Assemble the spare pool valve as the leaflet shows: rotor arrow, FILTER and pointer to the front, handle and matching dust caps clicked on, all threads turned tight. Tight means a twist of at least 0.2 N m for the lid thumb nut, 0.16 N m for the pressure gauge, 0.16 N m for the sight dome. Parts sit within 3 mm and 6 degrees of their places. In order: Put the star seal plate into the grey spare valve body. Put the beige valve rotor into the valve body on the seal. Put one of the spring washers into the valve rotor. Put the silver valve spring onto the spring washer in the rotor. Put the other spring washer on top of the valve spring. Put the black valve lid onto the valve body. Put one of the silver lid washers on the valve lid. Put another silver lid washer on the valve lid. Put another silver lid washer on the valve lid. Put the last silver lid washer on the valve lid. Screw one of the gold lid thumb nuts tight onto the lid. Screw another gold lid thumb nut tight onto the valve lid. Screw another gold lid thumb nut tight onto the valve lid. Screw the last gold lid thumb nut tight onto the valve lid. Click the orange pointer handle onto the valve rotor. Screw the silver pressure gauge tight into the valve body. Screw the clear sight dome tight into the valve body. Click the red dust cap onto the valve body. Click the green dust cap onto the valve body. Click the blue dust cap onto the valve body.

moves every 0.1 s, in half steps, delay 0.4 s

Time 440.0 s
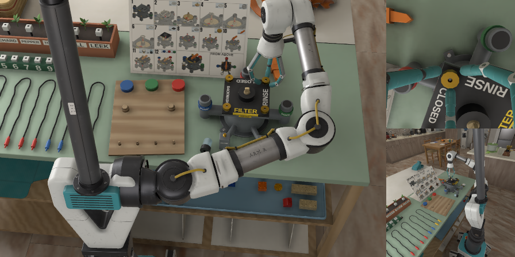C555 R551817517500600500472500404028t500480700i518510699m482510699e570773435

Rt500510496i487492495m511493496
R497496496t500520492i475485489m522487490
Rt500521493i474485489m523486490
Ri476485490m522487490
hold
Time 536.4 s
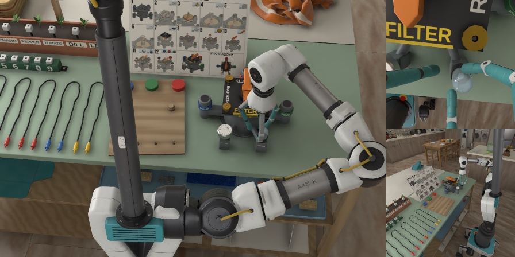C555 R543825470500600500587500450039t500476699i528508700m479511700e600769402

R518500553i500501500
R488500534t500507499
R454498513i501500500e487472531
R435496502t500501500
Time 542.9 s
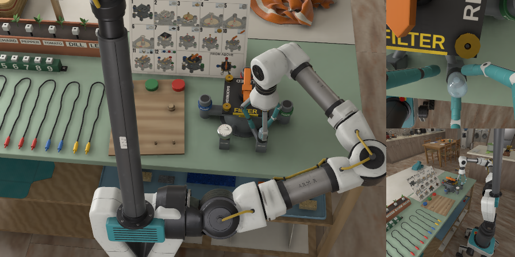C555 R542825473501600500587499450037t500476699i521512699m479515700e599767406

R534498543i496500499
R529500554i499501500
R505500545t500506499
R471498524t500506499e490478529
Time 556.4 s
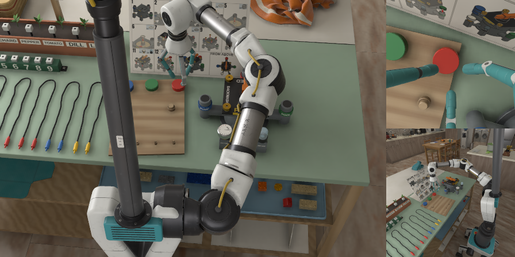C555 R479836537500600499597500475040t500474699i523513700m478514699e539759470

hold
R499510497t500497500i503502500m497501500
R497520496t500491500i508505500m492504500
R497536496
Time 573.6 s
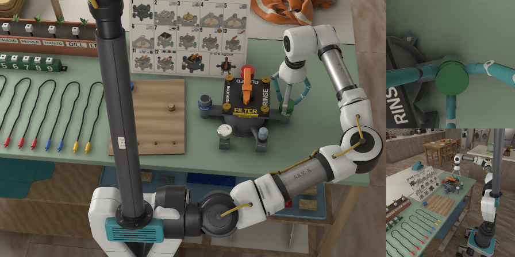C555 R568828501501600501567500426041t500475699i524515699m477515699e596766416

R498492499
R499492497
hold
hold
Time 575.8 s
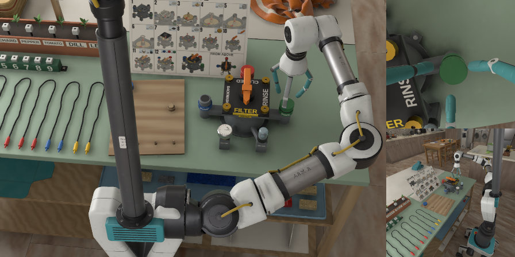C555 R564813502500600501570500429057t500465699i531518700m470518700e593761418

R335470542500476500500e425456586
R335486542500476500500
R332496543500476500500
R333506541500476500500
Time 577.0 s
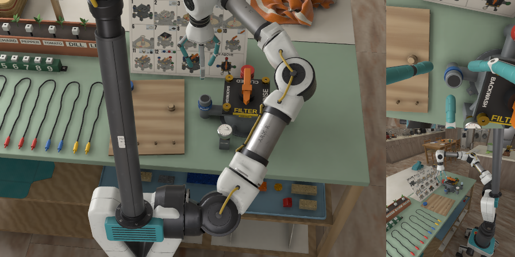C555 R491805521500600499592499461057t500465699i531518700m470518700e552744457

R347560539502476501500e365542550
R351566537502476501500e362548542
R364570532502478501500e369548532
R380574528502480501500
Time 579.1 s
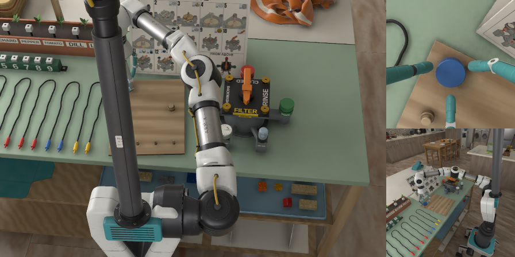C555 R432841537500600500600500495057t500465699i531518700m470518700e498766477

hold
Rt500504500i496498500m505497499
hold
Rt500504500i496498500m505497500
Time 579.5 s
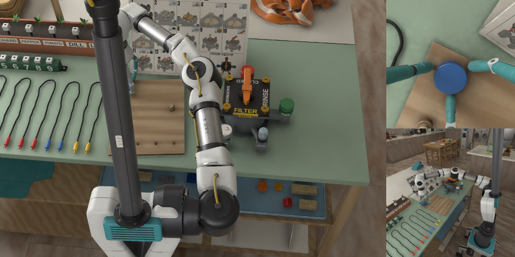C555 R432845537500600500600500495057t500465699i531518700m470518700e498767477

Rt500504500i496497500m504498500
Rt500504500i496497500m504498500
Rt500504500i496497500m504497500
Rt500506499i491495498m509495498
Rt500514496i481490494m518489494
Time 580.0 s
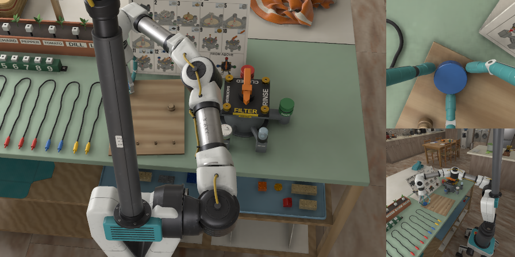C555 R432845537500600500600500495046t500470699i526515700m475514699e498767477

Rt500521494i473485490m527485490
Rt500520494m526485490
hold
Rm526485490
R497494496t500518495
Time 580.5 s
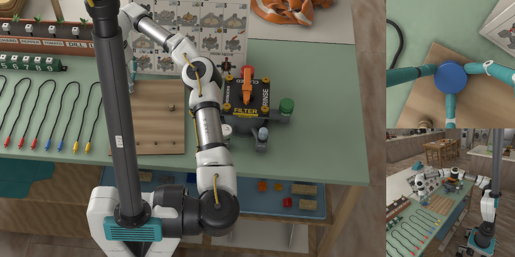C555 R432845537500600500600500495042t500473699i524514699m477513699e498767477

R497490496
R499476497
R502456496
R519438489
R544426477
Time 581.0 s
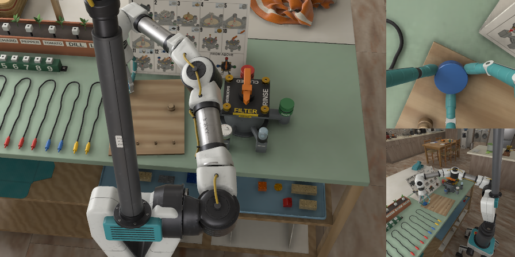C555 R432844537500600500600500495041t500473698i524514699m477513699e498767477

R577424464500502500500
R608424452
R628430442500502500500
R637438438500502500500e647456463
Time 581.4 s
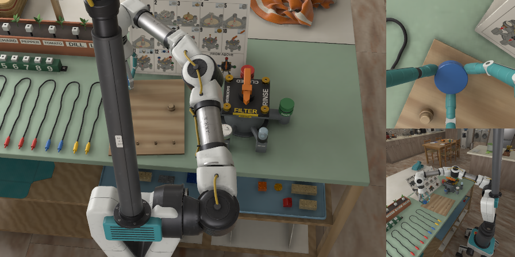C555 R436835536500600500600500495041t500473698i524514699m477513699e502763476

R641446435500504500500e644464455
R642452436498504499500e641470444
R643458434
R642466436496502498500
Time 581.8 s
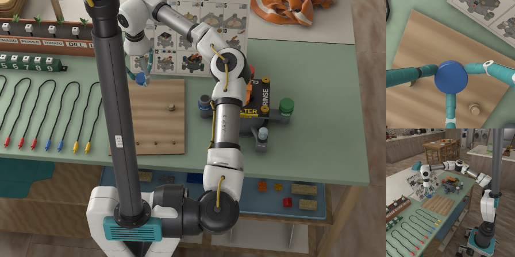C555 R456824527500600501600500493041t500473698i524514699m477513699e525754472

R634474439498502499500
R624482442498504499500
R607498450
R586512460i473486490m527486490e571516450
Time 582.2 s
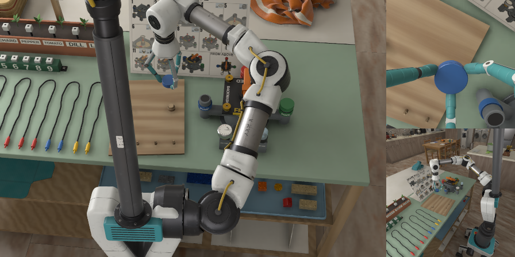C555 R477818518500600501600501492041t500473698i524514699m477513699e548749462

R561526472
R533534483
R513530491
R502520496
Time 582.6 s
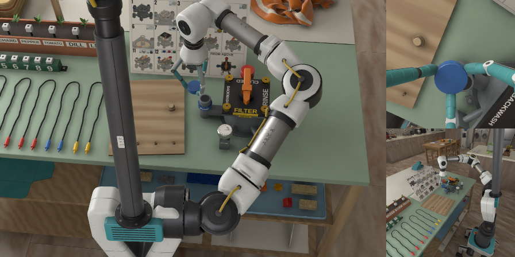C555 R497817509499600501599501490041t500473698i524514699m477514699e565751452

hold
hold
hold
R499500497
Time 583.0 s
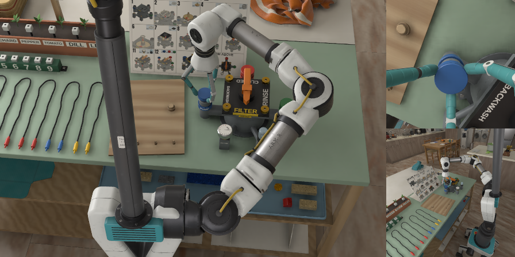C555 R501822507500600500599500490041t500474698i524514699m477514699e569753449

R499502497
R499508497
R497514496
R496520498
R496522498
R498522499
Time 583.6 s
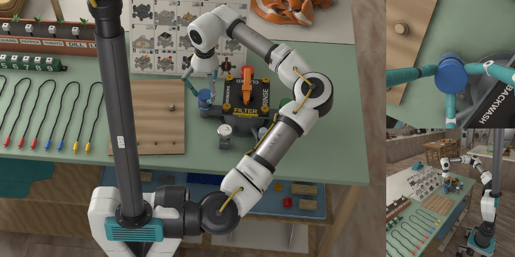C555 R501823507500600500599500490041t500474698i524514699m477514699e569753449

R499520497
R499516497
R499518497
R498518499
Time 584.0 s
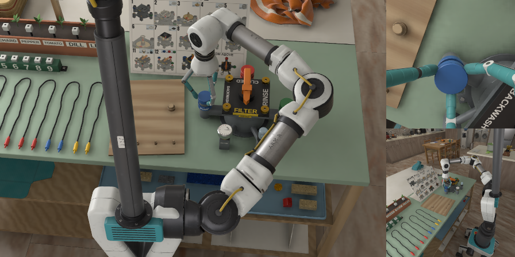C555 R501826507500600500599500490041t500474698i524514699m477514699e569755450

R498514499
R498508499
R498500499
R498494499
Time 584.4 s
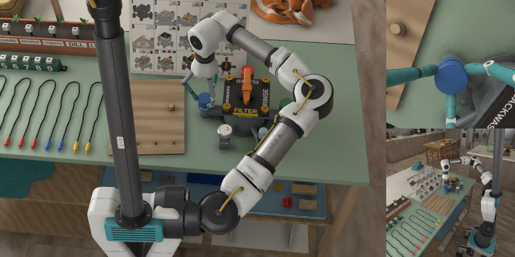C555 R501828507500600501599500490041t500474698i524514699m478514699e570756450

R498492499
R498492499
hold
hold
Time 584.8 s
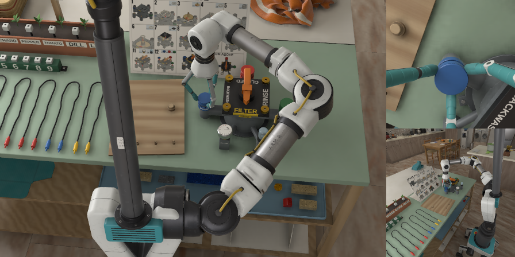C555 R501828507500600500599500490041t500474698i524514699m478514699e570756450

R499492497
R498490499
hold
hold
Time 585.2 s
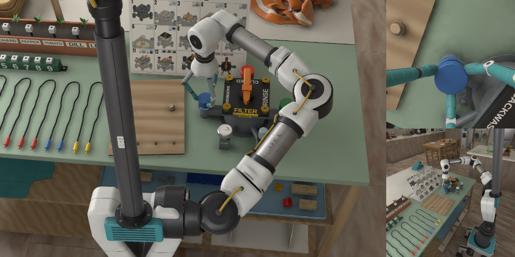C555 R501827507500600500599500490041t500474698i524514699m477514699e570755450

R498490499t500513496i479490493m521490493
Rt500504499i493496498m507497498
R498488499t500499500i501500500m499500500
R498486499t500499500i501501500m499500500
R497486496t500499500i502501500m499501500
R497488496t500498500i502501500m499501500
R498472495t500496500i504502500m496503500
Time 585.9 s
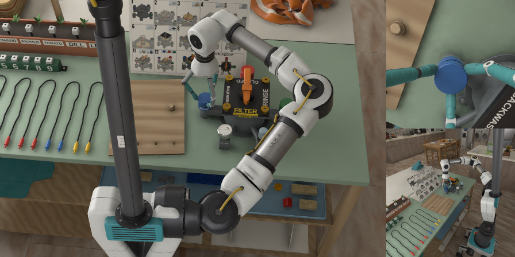C555 R501827507500600500599500490044t500472699i524515699m476514699e570755450

R497448492t500496500m496502500
R497414483t500497501e495466487
R496390471t500498501e497454479
R496370462e494446475
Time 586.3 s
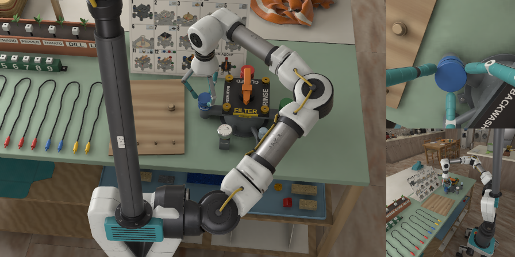C555 R501825507500600500599500490048t500470699i527516699m474515699e569754450

R495364455e495448473
R497370456
R497384461
R497406465
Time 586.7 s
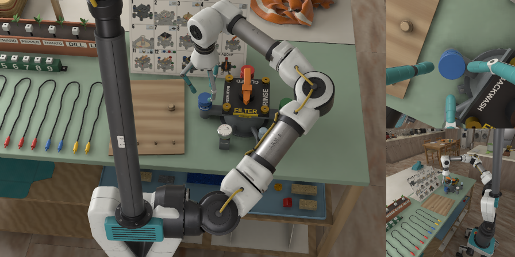C555 R501809504500600501599500490055t500466700i529517699m471517699e569747446

R496426471
R496452480i501500500
hold
hold
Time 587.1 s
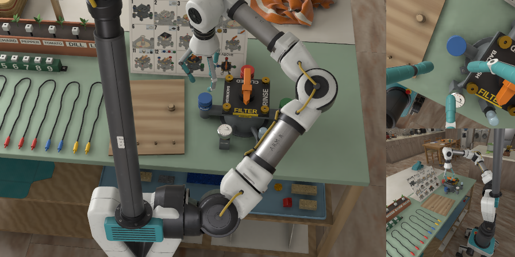C555 R501789498500600501600501490056t500466700i529517699m471517699e568740443

hold
hold
hold
hold
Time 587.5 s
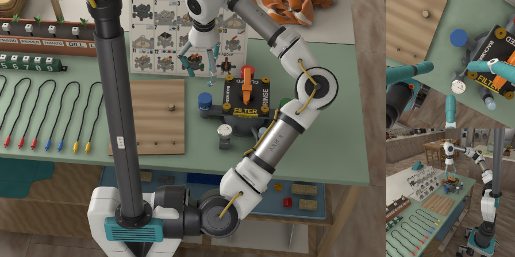C555 R501783495500600500599500490056t500466700i530517699m471517699e567738442

hold
hold
hold
hold
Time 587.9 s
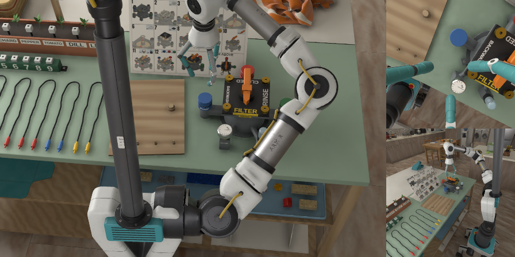C555 R501783495500600500599500490056t500466700i530517699m471517699e567738442

hold
hold
hold
hold
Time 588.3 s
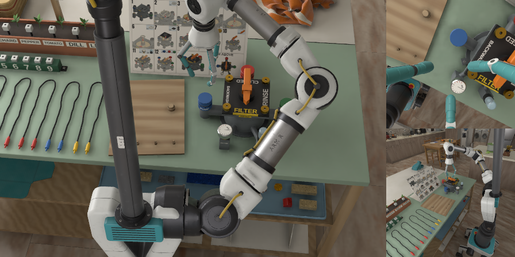C555 R501784495500600500599500490056t500466700i530517699m471517699e567738442

done
